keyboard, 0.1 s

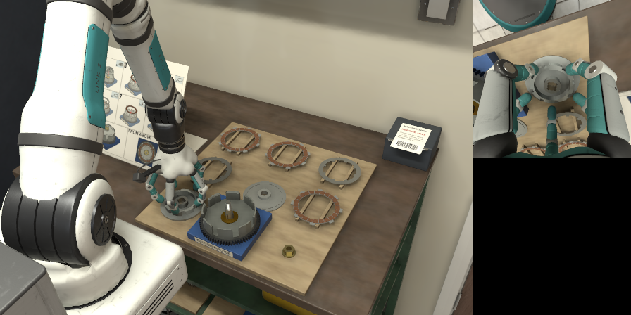R -180 798 857, 0 100 0, 17 1 98, 80, tips 0 -48 147, 46 -15 147, 28 39 147, -28 39 147, -46 -15 147. Base. Camera 845, -3 63 78, 100 5 0

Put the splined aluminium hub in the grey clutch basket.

> f2 x1
